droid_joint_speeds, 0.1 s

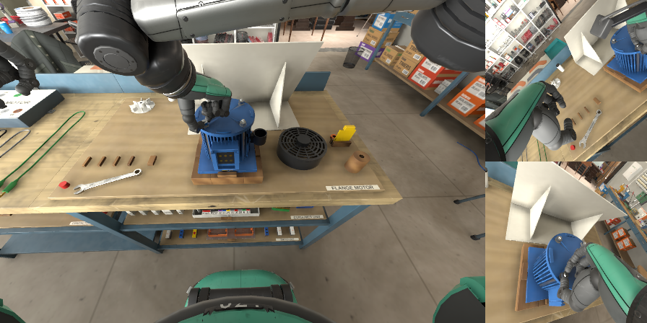R joints 123 6 -96 101 82 -103 121, 434 66 180, 1 0 -100, 86 -51 1, 3, tips 18 33 107, 18 58 108, 6 45 63, -10 41 56, -22 41 51. L joints 121 96 -74 129 98 -88 25, 375 327 275, 0 0 -100, -98 18 0, 11, tips 17 -28 107, 18 -66 108, 6 -43 74, -10 -40 66, -22 -39 59. Torso joints 227. Base. Head -2 43. Camera 143 -2 411, 63 -3 -78, -3 -100 1

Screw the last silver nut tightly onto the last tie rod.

[-0.07, 0.56, 0.10, 0.62, -0.46, 0.72, -1.23, 0.93, -0.007, -0.016, 0.003, 0.000, 0.016, -0.002, 0.000, 0.000, 0.000, 0.000, 0.000, 0.000, 0.000, 0.000, 0.000, 0.01, 0.00, 0.01, 0.03, 0.01, -0.01, 0.02, 0.88, 0.000, 0.000, 0.000, 0.000, 0.000, 0.000, 0.000, 0.000, 0.000, 0.000, 0.000, 0.000, 0.000, 0.000, 0.000, 0.001, 0.000, 0.000, 0.00, 0.00, 0.00]
